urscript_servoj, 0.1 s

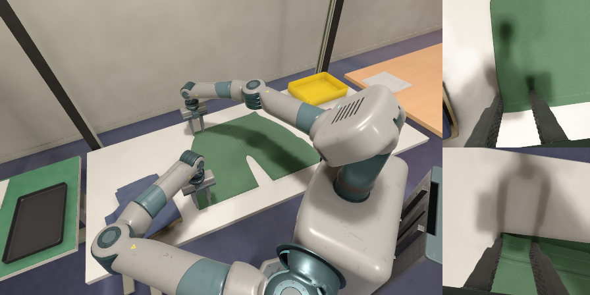R joints 87 25 -101 37 -82 80 -133, 808 -358 15, 0 0 -100, -59 -81 0, 44. L joints 83 16 -94 106 -99 86 -125, 520 -8 14, 0 0 -100, -58 -81 0, 42. Torso joints 640. Base. Camera 88 365 886, 44 -55 -71, -84 -54 -9
servoj([1.5167, 0.4389, -1.7574, 0.6452, -1.4306, 1.4017, -2.3150]) # right
rq_move(168) # right
servoj([1.4422, 0.2862, -1.6349, 1.8583, -1.7210, 1.5067, -2.1827]) # left
rq_move(171) # left
set_torso([0.640])
set_base([0.000, 0.000, 0.0000])

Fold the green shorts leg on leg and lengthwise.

servoj([1.5172, 0.4618, -1.7587, 0.6769, -1.4329, 1.3979, -2.3062]) # right
rq_move(175) # right
servoj([1.4403, 0.2722, -1.6358, 1.8598, -1.7224, 1.5086, -2.1678]) # left
rq_move(176) # left
set_base([0.000, 0.000, 0.0003])
